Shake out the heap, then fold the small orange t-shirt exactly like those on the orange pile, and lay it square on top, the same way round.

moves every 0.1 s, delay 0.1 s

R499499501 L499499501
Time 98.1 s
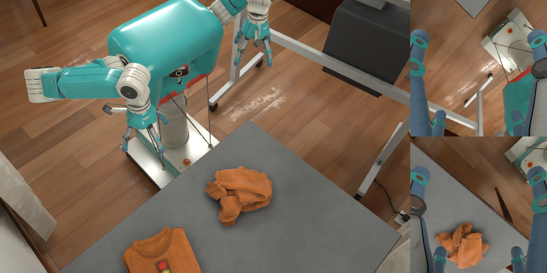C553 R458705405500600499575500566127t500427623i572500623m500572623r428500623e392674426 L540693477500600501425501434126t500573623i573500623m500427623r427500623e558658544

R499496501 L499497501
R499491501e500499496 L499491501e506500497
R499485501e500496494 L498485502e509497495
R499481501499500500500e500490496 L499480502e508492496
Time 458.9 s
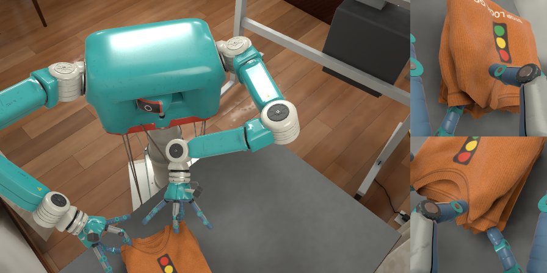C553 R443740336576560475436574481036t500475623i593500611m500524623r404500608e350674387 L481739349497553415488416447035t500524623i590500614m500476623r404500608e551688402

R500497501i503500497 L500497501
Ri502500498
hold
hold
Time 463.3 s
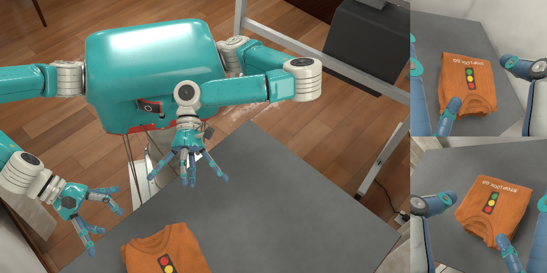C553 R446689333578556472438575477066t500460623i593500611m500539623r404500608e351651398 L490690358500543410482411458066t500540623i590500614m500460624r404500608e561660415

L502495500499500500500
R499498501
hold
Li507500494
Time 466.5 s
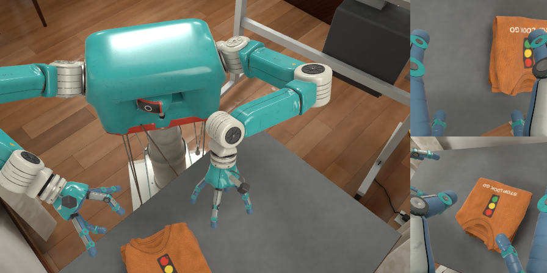C553 R446688333578556472438575477066t500460623i593500611m500539623r404500608e352650398 L510709351498591458473459413126t500573623i573500623m500427623r427500623e570667416

L508517488512501499500
L508519487512501499500
L509520486512501499500
L508521487511502499500
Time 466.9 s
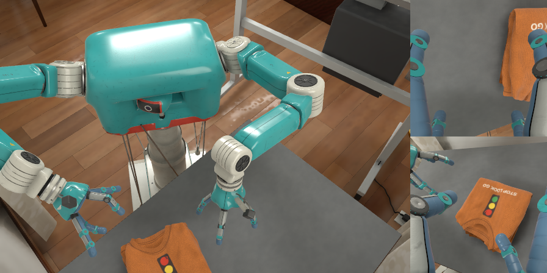C553 R446688333578556472438575477066t500460623i593500611m500539623r404500608e352650398 L514718345499597476471476407126t500573623i573500623m500427623r427500623e565672412

L506522488511502499500
L505522489511501499500
L503522491510501499500
L501523495508501499500
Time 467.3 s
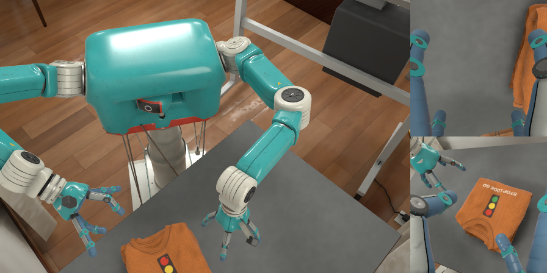C553 R446688333578556472438575477066t500460623i593500611m500539623r404500608e352650398 L517728340499600493468493405126t500573623i573500623m500427623r427500623e557678406

L500522498505500500500
L499522499503500500500
L499523500
L499523500
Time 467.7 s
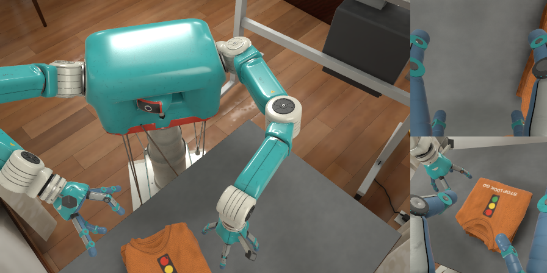C553 R446688333578556472438575477066t500460623i593500611m500539623r404500608e352650398 L517738339500600501468500405126t500573623i573500623m500427623r427500623e552684403

L499521500
L499512501
L499503501
hold
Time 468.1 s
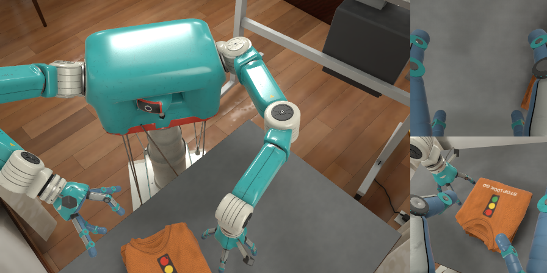C553 R446688333578556472438575478066t500460623i593500611m500539623r404500608e352650398 L516746339500600500468500405126t500573623i573500623m500427623r427500623e552689402

hold
L498498500
L497498499
L496498499
L496498499
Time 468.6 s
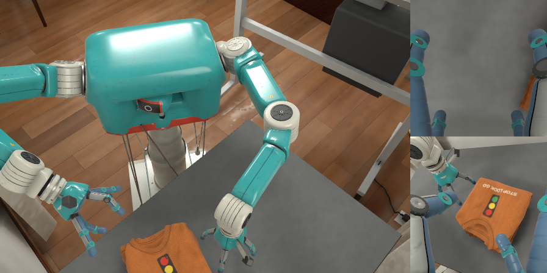C553 R446688333578556472438575477066t500460623i593500611m500539623r404500608e352650398 L516746339500600500468500405126t500573623i573500623m500427623r427500623e551689402

L496498499
L496498498
L495499498
L495499499
